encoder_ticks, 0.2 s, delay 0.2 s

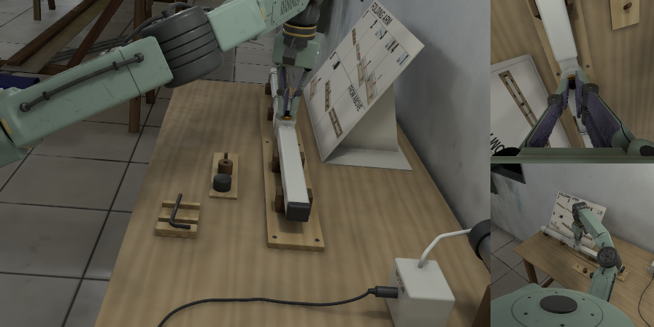R joints -11 117 -102 56 -62 96 167, 710 411 99, 0 0 -100, -98 20 0, 9. Torso joints 579. Base. Camera 664 -642 513, -3 88 -47, 99 8 9
1921,3374,893,2688,1348,3136,3953,9,579,0,0,2048

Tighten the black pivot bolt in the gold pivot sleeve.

1919,3373,892,2686,1347,3136,3953,21,579,0,0,2048
